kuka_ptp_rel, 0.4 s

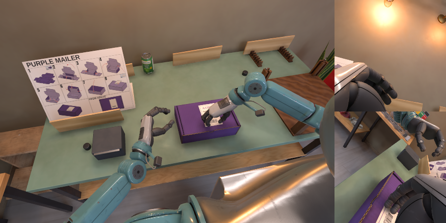R joints 43 23 -50 99 64 -74 -38, 426 -34 893, 5 0 -100, 3 100 0, 35, tips 15 22 124, 21 72 125, 4 72 126. L joints 0 57 -36 120 81 21 14, 426 159 990, 43 -85 -31, -83 -25 -50, 25, tips 15 -27 125, 21 -67 125, 4 -67 125. Torso joints 350. Base. Camera 71 215 1517, 58 -9 -81, -19 -98 -4

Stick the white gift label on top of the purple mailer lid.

R: PTP_REL {A1 1.05, A2 8.19, A3 5.46, A4 6.97, A5 7.50, A6 -4.65, A7 -0.14}
R: GRIP(72.9)
R: SET_thumb({thumb_x -0.1, thumb_y -15.4, thumb_z 0.1})
R: SET_index({index_x 0.0, index_y 16.3, index_z 0.1})
R: SET_middle({middle_x 0.0, middle_y 16.0, middle_z 0.1})
L: PTP_REL {A1 0.00, A2 0.01, A3 -0.03, A4 -0.02, A5 -0.06, A6 0.03, A7 0.05}
L: GRIP(69.6)
L: SET_thumb({thumb_x -0.1, thumb_y 20.8, thumb_z 0.1})
L: SET_index({index_x 0.0, index_y -20.9, index_z 0.1})
L: SET_middle({middle_x 0.0, middle_y -21.1, middle_z 0.1})
